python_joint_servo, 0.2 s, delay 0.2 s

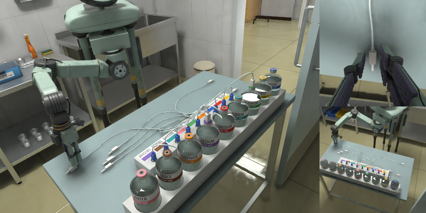R joints 78 108 -91 93 -76 86 -112, 701 -282 48, 5 -6 -100, 80 60 0, 26. Torso joints 586. Base. Camera 1464 -99 666, -82 21 -53, 31 94 -12
arm.servo_j([1.361, 1.879, -1.584, 1.629, -1.335, 1.507, -1.947])
arm.gripper.move(0.026)
torso.move(0.586)
base.move(0.000, 0.000, 0.000)

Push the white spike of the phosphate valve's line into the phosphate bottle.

arm.servo_j([1.359, 1.848, -1.619, 1.646, -1.377, 1.470, -1.943])
